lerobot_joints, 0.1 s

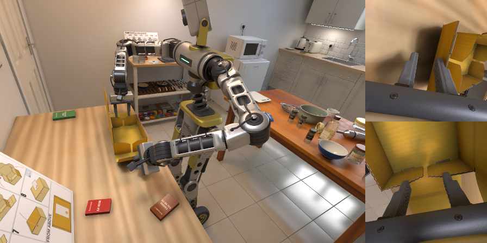R joints 85 34 -103 107 81 -76 -11, 400 -110 929, 1 0 -100, 100 -7 1, 53. L joints 52 72 -79 100 116 -39 6, 427 247 905, 25 -64 -72, -5 -75 66, 28. Torso joints 481. Base. Camera 578 805 1466, -44 -73 -53, -88 47 10
{"right_j1.pos": 85.3, "right_j2.pos": 34.5, "right_j3.pos": -103.3, "right_j4.pos": 107.4, "right_j5.pos": 80.8, "right_j6.pos": -75.6, "right_j7.pos": -11.1, "right_grip.pos": 48, "left_j1.pos": 52.0, "left_j2.pos": 71.9, "left_j3.pos": -78.7, "left_j4.pos": 100.5, "left_j5.pos": 116.0, "left_j6.pos": -39.3, "left_j7.pos": 6.4, "left_grip.pos": 25, "t1.pos": 481.3, "forward.pos": 0.0, "left.pos": 0.0, "turn_left.pos": 0.0}

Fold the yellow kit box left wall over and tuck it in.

{"right_j1.pos": 84.3, "right_j2.pos": 34.2, "right_j3.pos": -104.1, "right_j4.pos": 106.5, "right_j5.pos": 80.4, "right_j6.pos": -74.9, "right_j7.pos": -11.7, "right_grip.pos": 50, "left_j1.pos": 55.0, "left_j2.pos": 71.0, "left_j3.pos": -77.7, "left_j4.pos": 102.8, "left_j5.pos": 114.1, "left_j6.pos": -41.0, "left_j7.pos": 12.3, "left_grip.pos": 32, "t1.pos": 480.4, "forward.pos": 0.0, "left.pos": 0.0, "turn_left.pos": 0.0}
